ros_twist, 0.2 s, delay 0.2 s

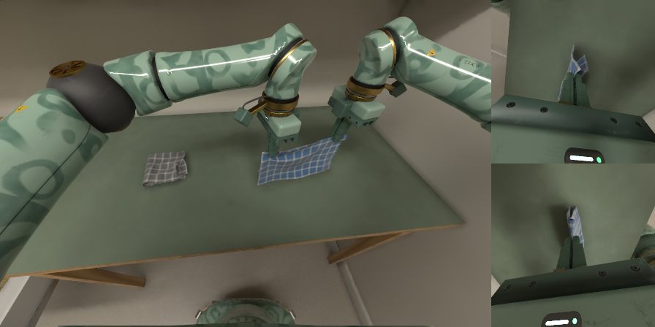R 553 -256 945, 1 1 -100, -95 -32 -1, 2. L 492 -67 946, -1 -1 -100, 95 32 -1, 2. Base. Head 0 50. Camera 195 0 1252, 64 0 -77, 0 -100 0

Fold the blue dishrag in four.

right_twist: {linear: {x: 0.003, y: -0.002, z: 0.036}, angular: {x: 0.00, y: 0.01, z: 0.25}}
right_gripper: {position: 0.000}
left_twist: {linear: {x: -0.044, y: -0.018, z: 0.035}, angular: {x: 0.00, y: 0.00, z: 0.26}}
left_gripper: {position: 0.000}
cmd_vel: {linear: {x: 0.000, y: 0.000}, angular: {z: 0.00}}
head: {pan: 0.00, tilt: 0.00}
